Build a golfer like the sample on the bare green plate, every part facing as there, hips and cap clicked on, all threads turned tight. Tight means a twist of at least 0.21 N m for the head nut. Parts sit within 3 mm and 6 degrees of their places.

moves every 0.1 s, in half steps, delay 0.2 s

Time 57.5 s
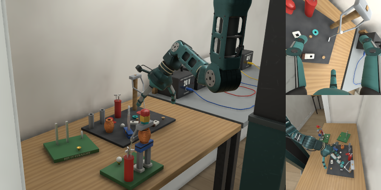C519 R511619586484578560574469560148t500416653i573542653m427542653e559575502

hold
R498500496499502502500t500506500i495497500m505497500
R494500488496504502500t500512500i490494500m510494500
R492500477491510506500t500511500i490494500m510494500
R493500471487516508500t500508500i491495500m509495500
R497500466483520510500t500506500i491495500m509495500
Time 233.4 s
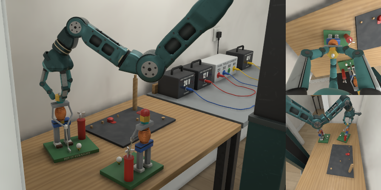C519 R428601524499600500600501509026t500478652i518510652m482511653e505570514

R500502500500396500500t500496500i502501500m497502500
R500500500500396500500t500499500
R499498502500396500500t500503500i498499500m503498500
R499500502500396500500t500505500i497498500
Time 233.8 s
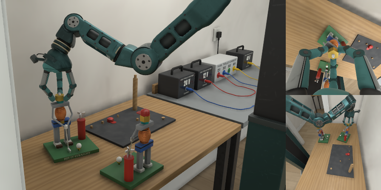C519 R428601524500600500570500572032t500474652i520512652m479512653e502566519

R500500500499402502500t500504500
R500498500497436500500t500501500i498499499m503498499
R500498500500480500500t500503498i493496497m507496496
R500500500500536500500t500507496i489494494m511494494
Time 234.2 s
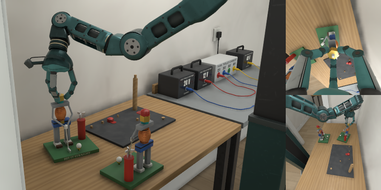C519 R428601524499600500506500600027t500478652i518511653m481511653e493555523

R500500500500580500500
R500498500500602500500
R500498500500606500500i492495496
R498498499500604500500
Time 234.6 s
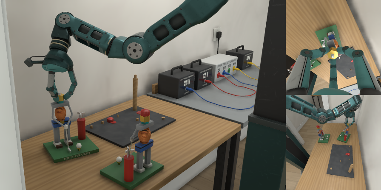C519 R428601525500600500538500593023t500479651i516509651m483510652e495558523

R498498499500604500500
R498498499500604500500
R498498499500598500500t500505498i494496497m507496496
R498498499502564501500t500502499i498499499m502499499
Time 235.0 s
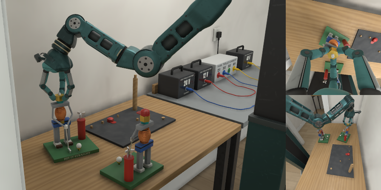C519 R428601525500600499591500541024t500479651i516509651m483510652e503568518

R497498500502520501500t500499500i501500500m499500500
R497498500500464500500t500498500
R499500502501420498500t500498500i501501500m499501500
R499502502500398500500t500498500m499501500
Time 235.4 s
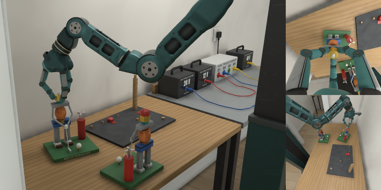C519 R428601524499600499600501508027t500478651i518511652m481511652e506570514

R500502500500394500500
R500500500500396500500
R500498500500396500500t500500501i499499500
R502498501498396499500t500502501
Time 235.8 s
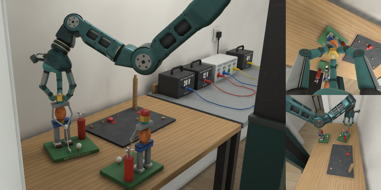C519 R428601525500600500569500572030t500476651i519511652m480512652e502566519

R500500500497402500500t500503501
R498500499499436502500t500504500
R500500500500480500500t500502499i497498499m504498499
R502500501501536498500t500504498i493496497m508495497
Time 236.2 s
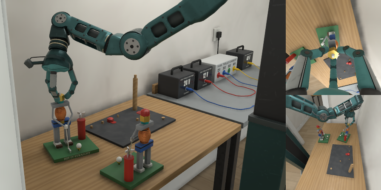C519 R428601525500600499505501600028t500478653i518511652m480512652e493555524

R502500501500580500500t500505497i491495496m509495496
R500500500500602500500t500504498i494497497m506497497
R500498500500606500500t500504498
R500498500500604500500t500505498i494496497m507496497
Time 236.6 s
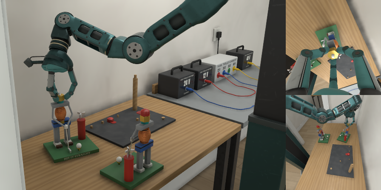C519 R428601525500600500537500593024t500478652i517510651m482510652e495558523

R500498500500604500500t500506497i493495496m508495496
R500498500500604500500i492495496m508495496
R498498499500598500500t500505498i494496497m506496497
R498498499502564501500t500501500i498499499m502499499
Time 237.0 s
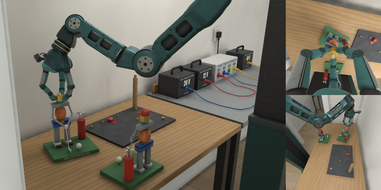C519 R428601525500600499591500541024t500479651i516509651m482511652e503567518

R498498499502526501500t500499500i501500500m499500500
R500498500500506500500t500498500i501501500
R500500500t500497500i501501500m499501500
Ri501501500m498501500
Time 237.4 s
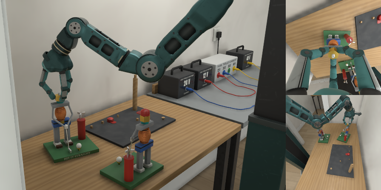C519 R428601525499600500600501504027t500478651i518510652m480511652e505570514

Rt500499500
R501500498500492500500
R500500500500458500500t500499500i503502500
R502502501500420500500m499501500
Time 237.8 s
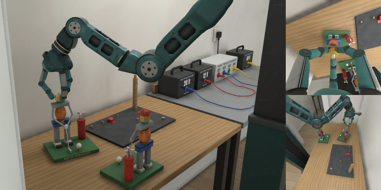C519 R428601525500600500600500504031t500476652i519511652m479512652e505570514

R500502503500400500500t500499501
R499500502500396500500t500499501i502501501
R499498502499396502500
R500498500499396502500t500502500i499499500m501499500
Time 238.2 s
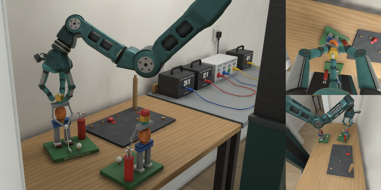C519 R428601525500600500582500558035t500474652i522513652m478513652e503568518

R500500500500396500500t500505500i496498500m503498500
R498500499500402500500t500505500
R498498499499436502500t500504500i496498500m503498500
R499498502500480500500t500501500i499500500m500500501
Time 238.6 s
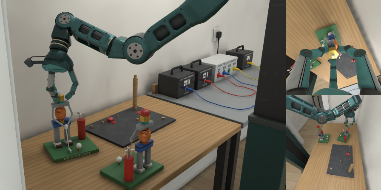C519 R428601525500600500520500598030t500477653i521512652m479512652e495558523

R500500503500536500500t500504498i496498498m504498498
R500500503500580500500t500506497i493496497m507496497
R502500501500602500500t500505498i495497498m505497498
R502500501500606500500t500505498i495497498m505497498
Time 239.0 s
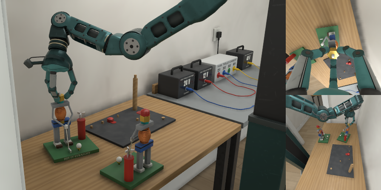C519 R428601524500600500519500598026t500479652i518510652m481511652e493555523

R502500501500606500500t500506497i494496497m506497497
R501500498500606500500t500507497i493496496m507496496
R501500498500604500500t500508497i492495496m508495496
R501498498500598500500t500506498i494496497m506496497
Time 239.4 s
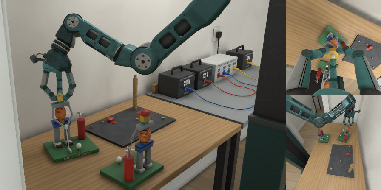C519 R428601525500600500582500558024t500479652i517510651m482511651e501566520

R500498500500564500500t500502499i498499499m502499499
R500498500502520501500t500499500i501500500m499500500
R501500498502464501500t500498500i501501500m499501500
R501500498500420500500t500498500i502501500m499501500
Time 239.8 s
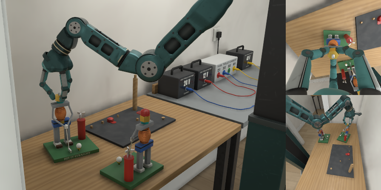C519 R428601525500600499600500505025t500479652i517510651m481511651e505570514

R500500500500400500500t500498500i502501500m498501500
R499500502500396500500t500498500
R499500502500396500500t500498500i502501500
R499498502499396502500t500502500i499500501m501500501
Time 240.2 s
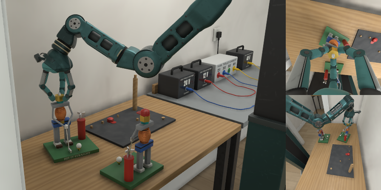C519 R428601524500600500582500557030t500476652i520511651m480512651e503568518

R499498502499396502500t500504500i498499501m502499501
R500498500500402500500i497498501m503498501
R498500499498436499500t500501500i499500500m501500500
R500500500498480499500t500503499i496498498m504498498
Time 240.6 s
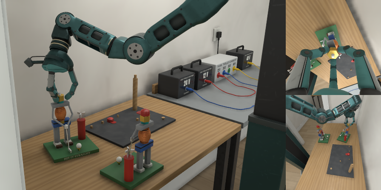C519 R428601525499600500520500598028t500478652i519511652m480512652e495558523

R502500501500536500500t500506497i491495495m508496496
R502500501502580501500t500505498i493496497m506497497
R502500501500600500500t500506498m506496497
R500498500500604500500t500507498i493496497m507496497
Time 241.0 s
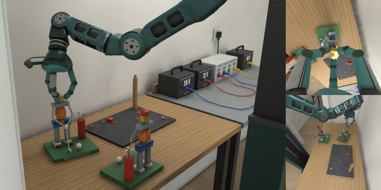C519 R428601525500600500520500598024t500479652i517510652m482510651e493555523

R500500500500606500500t500508497i492495496m508495496
R501500498500606500500i491494496m509495496
R501498498500604500500
R498498499500596500500t500506497i493496497m507496497
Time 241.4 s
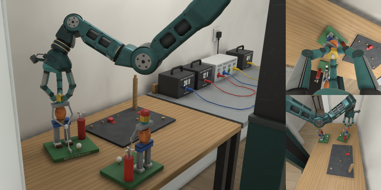C519 R428601525500600500582500557024t500480652i517510652m482510651e501566520

R498498499500564500500t500502499i498499499m502499499
R498498499500520500500t500499500i501500500m499500500
R498500499500464500500t500499500i501501500
R500500500500420500500t500498500i501501500m499501500
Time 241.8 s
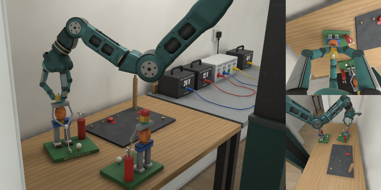C519 R428601525500600499600500505025t500479652i518510652m482511652e505570514

R502502501500400500500t500497500i501501500m498501500
R502500501500396500500t500497500i502501500m497501500
R499500502499396502500
R499498502499396502500t500502500i498499500m502499500
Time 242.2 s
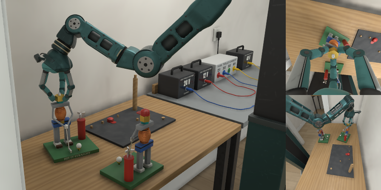C519 R428601525500600500582500557030t500476652i520511652m480512652e503568518

R499500502500396500500t500504500i497498500
R498500499500402500500t500504500
R498498499499436502500t500501500i499500500m501500500
R500498500500480500500t500503498i496497497m504498498
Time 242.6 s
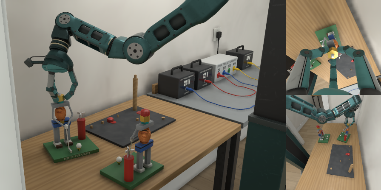C519 R428601525500600500520500598028t500477652i518511652m481511652e495558523

R502500501500534500500t500506497i491495496m508495496
R502500501500576500500t500507497i491495496m509495496
R502500501500596500500t500505498i494496497m507496497
R501500498500600500500t500504498i495497498m505497498
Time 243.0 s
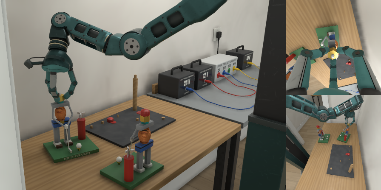C519 R428601525500600500519500598024t500479651i517510651m482510651e493555523

R501500498500600500500
R500498497500594500500i496498498m504497498
R498498499500560500500t500505498i495497497m505496497
R498498499499524502500t500504499i496497498m504497498
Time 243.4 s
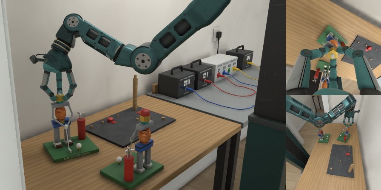C519 R428601525500600500579500561024t500478651i517510651m482510651e501566520

Rt500505498i495497497m506496497
Ri494496497m507495497
Rt500506497i493495496m508494496
Ri493495497m508494496
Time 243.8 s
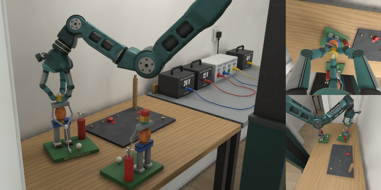C519 R428601525499600499589501546024t500479651i517510651m482511651e504568518

Rt500506498m508494496
Rm508494496
Rm508494496
hold
Rt500505498i495496497m506496497
R498500499500502500500t500501499i498499499m502498499
Rt500499500i501500500m499500500
R498500499500502500500t500499500i501501500m499501500
R498500499500496500500t500498500i502501500m499501500
R500500500501470498500t500497500i502501500m498501500
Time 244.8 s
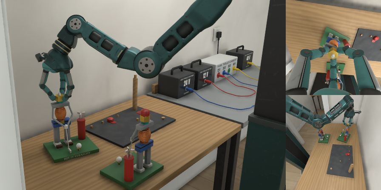C519 R428601525499600499589501545027t500478651i518510652m481511652e504568518

R502502501501440498500t500501501i501501501m499501501
R502500501500426500500t500508501i501501501
R500500500499428502500t500502500i497498499m504498499
R500500500497454500500t500510495i484491493m516491493
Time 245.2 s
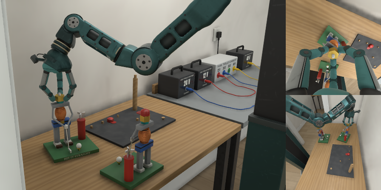C519 R428601524500600500573500568030t500477652i520511652m479512652e502566519

R502500501498484499500t500519489i473484484m527484484
R502498501t500521488i473484482m528484482
Rt500522488i473484481m528483481
R502500501t500524486i470483478m531482478
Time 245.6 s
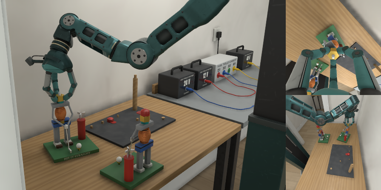C519 R428602524500600499552501585022t500480651i516509651m482510651e498562522

R502504501500504500500
R502504501500520500500
R502504501500538500500m531482477
R502504501500546500500
R502504501500548500500
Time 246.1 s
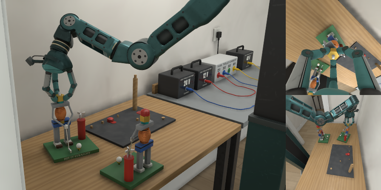C519 R428602524499600499557501582022t500481651i516509651m482510651e499563521

R503504500501548498500
R503504500500546500500
R503502500500530500500
hold
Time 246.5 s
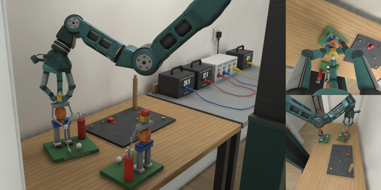C519 R428602525499600500581501559021t500481651i515509651m482510651e502567519

hold
hold
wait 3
R503502500498518499500t500522487m531481477
R503502500498536499500m531481476
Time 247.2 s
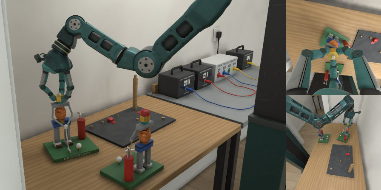C519 R428602525499600500588501548021t500481651i515509650m482510651e504568518

R501502498500542500500m531481476
R501502498500542500500m531480477
R501502498500544500500m531480477
R502502497500542500500m531480477
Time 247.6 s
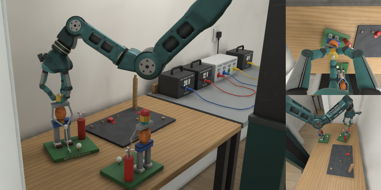C519 R428602525500600499595500531021t500481650i515509650m482510651e505569516

R501502496500526500500t500521488m531480477
R501502496500512500500m531480476
Rm531480476
Rm531480476
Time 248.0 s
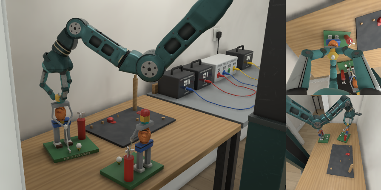C519 R428602525500600499600500507021t500482650i515508650m482511651e505570514

Rm531480476
Rm531480476
Rm531479476
Rm531479476
Rm531479476
Rm531479476
Rt500516492i478487485m525483483
R501500496500504500500t500506498i492495496m509494496
R501496496500506500500t500499500i501500500m500500501
Rt500499500m499500500
Rt500499499i501500499m499501499
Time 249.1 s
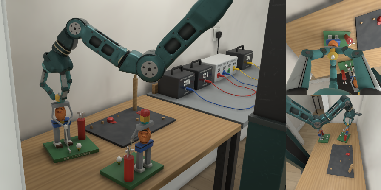C519 R428602525499600500600501505023t500481651i515509651m481511652e506570514

Rt500498499i501500499m499501499
Rt500494500i505503500m495503500
Rt500493501i507504501
R500500500500494500500i508504501m496502501
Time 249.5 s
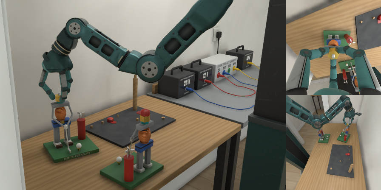C519 R428601525500600500600500504028t500478650i519511651m479512651e505570514

R499500502500464500500t500497501i504502501
R500500503500430500500t500498501
R500498503500412500500
R499500502500408500500
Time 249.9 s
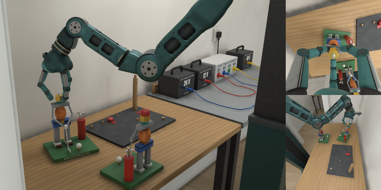C519 R428601524500600500598500521041t500472652i526515652m475514652e505570515

R499498502499410502500
R500500500499410502500t500502500i498499500m502499500
R500500500500410500500t500508500i493496500m507496500
R500500500500416500500t500511500i490494500m510494500
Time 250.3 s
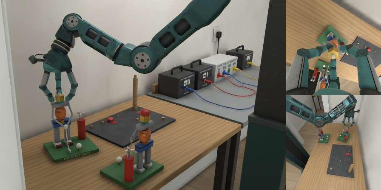C519 R428601525500600500564500577042t500471652i526515652m475515652e501565520

R499498502500446500500t500511500i490494500m510494500
Rt500503499i496498498m504498498
R500500500t500511493i486492491m516491490
Rt500520488i476486483m526485482
